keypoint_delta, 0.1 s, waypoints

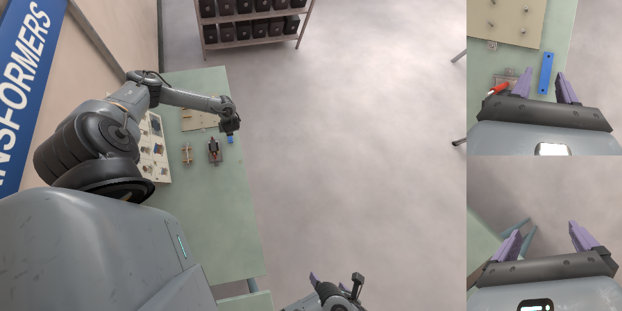R 341 780 -192, 9 97 21, 94 -2 -33, 94. L -30 845 485, -8 91 41, 99 1 17, 47. Base. Head 62 69. Camera 923, 0 93 36, 100 0 0

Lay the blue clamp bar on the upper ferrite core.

R500500500 L505522509500498506500499505 B500500500 E499500
